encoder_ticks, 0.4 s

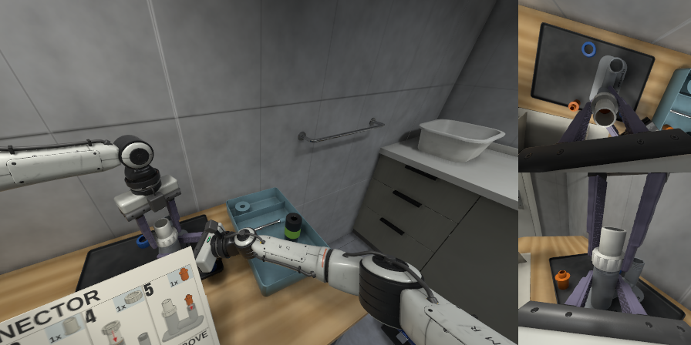R joints 60 -2 -90 56 -36 19 -86, 515 270 75, 16 94 -31, 99 -17 0, 51. L joints 104 44 -111 88 101 -80 92, 514 263 137, -1 0 -100, 77 -63 -1, 60. Torso joints 375. Base. Camera 159 -1 566, 85 0 -53, 0 -100 0
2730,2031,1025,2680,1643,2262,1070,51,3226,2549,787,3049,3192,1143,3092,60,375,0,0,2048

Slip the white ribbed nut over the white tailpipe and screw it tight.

2728,2030,1027,2679,1643,2265,1067,30,3200,2555,825,3045,3174,1125,2551,54,376,0,0,2048
